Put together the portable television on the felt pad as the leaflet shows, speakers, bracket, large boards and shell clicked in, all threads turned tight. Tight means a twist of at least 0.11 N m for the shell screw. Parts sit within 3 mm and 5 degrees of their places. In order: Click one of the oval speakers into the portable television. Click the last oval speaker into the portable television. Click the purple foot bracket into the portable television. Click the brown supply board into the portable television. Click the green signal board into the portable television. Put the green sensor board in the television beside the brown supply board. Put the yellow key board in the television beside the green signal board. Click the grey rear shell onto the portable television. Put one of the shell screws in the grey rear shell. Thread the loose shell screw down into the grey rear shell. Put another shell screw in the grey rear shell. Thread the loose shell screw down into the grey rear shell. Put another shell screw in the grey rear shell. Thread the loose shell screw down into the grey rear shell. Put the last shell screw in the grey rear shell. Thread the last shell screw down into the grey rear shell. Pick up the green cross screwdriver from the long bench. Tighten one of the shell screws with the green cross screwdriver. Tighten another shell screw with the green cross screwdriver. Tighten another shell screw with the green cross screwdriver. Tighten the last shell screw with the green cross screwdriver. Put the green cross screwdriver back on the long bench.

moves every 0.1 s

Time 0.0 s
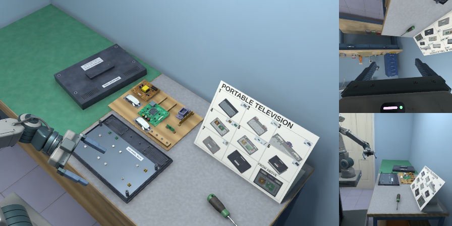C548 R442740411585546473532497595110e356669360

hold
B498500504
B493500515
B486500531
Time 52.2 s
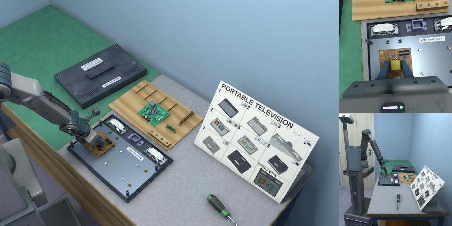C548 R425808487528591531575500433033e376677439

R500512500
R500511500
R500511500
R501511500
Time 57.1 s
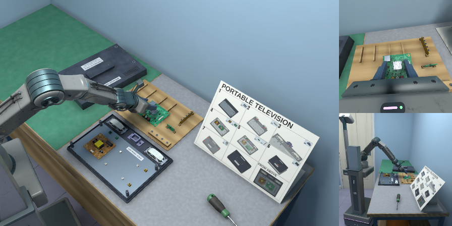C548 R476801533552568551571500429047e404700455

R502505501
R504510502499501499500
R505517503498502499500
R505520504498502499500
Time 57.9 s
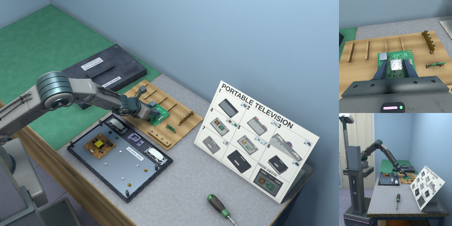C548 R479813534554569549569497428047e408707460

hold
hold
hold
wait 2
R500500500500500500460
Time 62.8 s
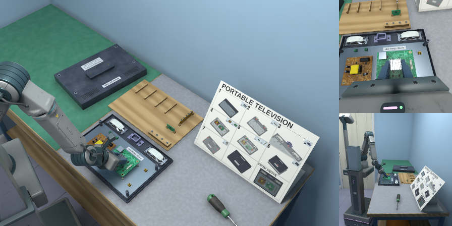C548 R450806464543577548575500433031e385682443

R499511499
R499513499
R500512500
R500511500
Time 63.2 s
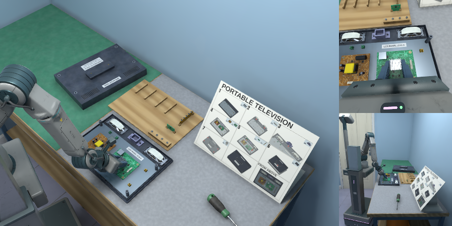C548 R450811464543577548575500433031e389685443

R500510501
R501512501
R501513501
R501515502
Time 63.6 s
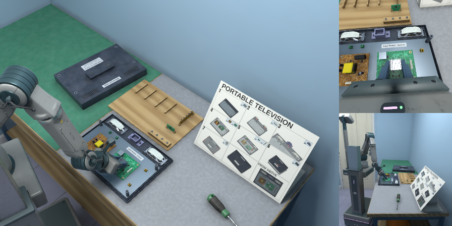C548 R450811464544576548575499434031e390686443

hold
hold
R501510501
R501507500
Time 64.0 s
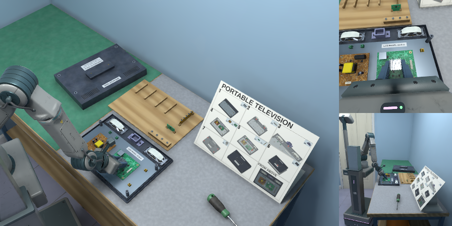C548 R450811464544576548575499434031e390686443

R500503500
R500499499
hold
hold
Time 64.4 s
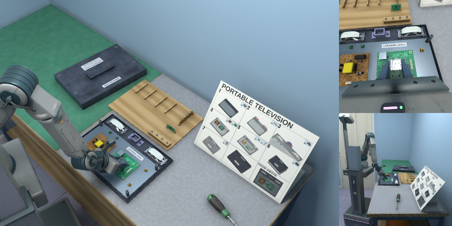C548 R450811464544576548575499434031e390686443

R500500500500500500500
hold
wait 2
R500500500500500500511
hold
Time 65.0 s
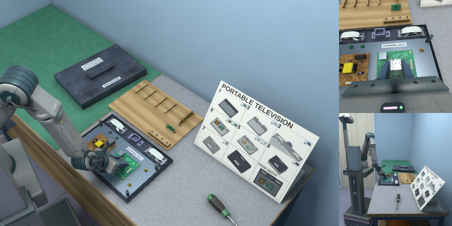C548 R450811464544576548575499434042e390686443

hold
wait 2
R499497500
R500493499500501501500
R500487499
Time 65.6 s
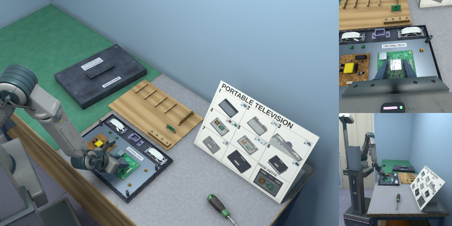C548 R450810464543576548574499433042e389685443

R501483501
R506481507499506500500
R515480514499513499480
R524483522500521498500e487493528
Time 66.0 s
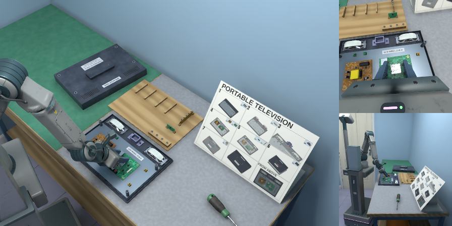C548 R453803467548577543568499427040e383681446

R531486527501526496500e492498541
R535488533503529496500
R539489540510532496500
R543491545516535498500
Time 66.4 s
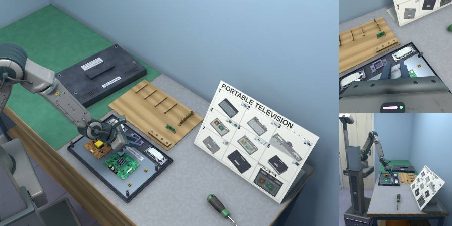C548 R467797480565572526535502406022e381681463

R545497547520534503500
R543503546520532507500
R536509535511530508500
R529512529500529509500
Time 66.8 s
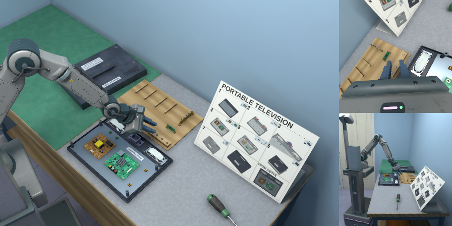C548 R484798497568573511488526404022e385691482

R524512528494528510500
R524512525490528508500e496563575
R524512521486529506500e505574560
R520510519485526504500
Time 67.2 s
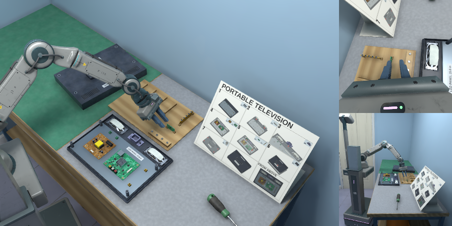C548 R493803507556580476449510415022e384715511

R514508515488520502500
R508504508492512500500
R503502502
hold
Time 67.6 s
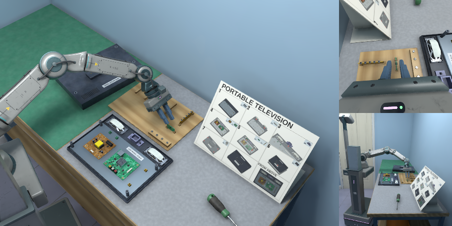C548 R497806512548576456433500426022e389732517

R500500499500500500500
hold
R500500500
hold
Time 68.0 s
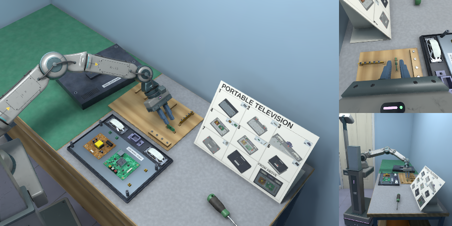C548 R497806512548576456433499426022e389732517

hold
hold
R502503497
R504506495
R505512494501500500500
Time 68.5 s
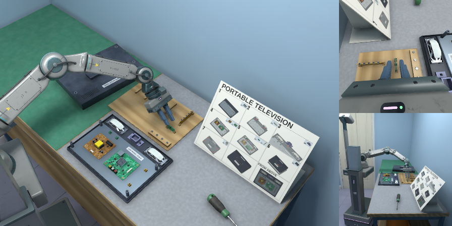C548 R498807511548576456433499426022e390733517

R504515497
R501514498
R500510499
R500505500
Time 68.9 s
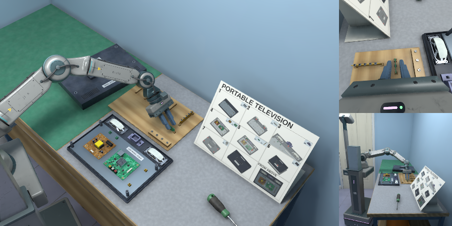C548 R499812510548577457433500426022e391736516

R500502500
hold
hold
R500499500500500500478
